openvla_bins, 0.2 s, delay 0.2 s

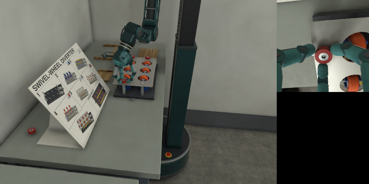R -74 -62 1068, -1 84 55, 67 -40 62, 31, tips 0 -23 151, 20 12 151, -22 13 152. Base. Camera 632, 1 -84 -55

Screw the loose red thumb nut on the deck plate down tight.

128 128 128 128 127 128 61 128 128 128 127 127 128 129 127 128 128 128 128
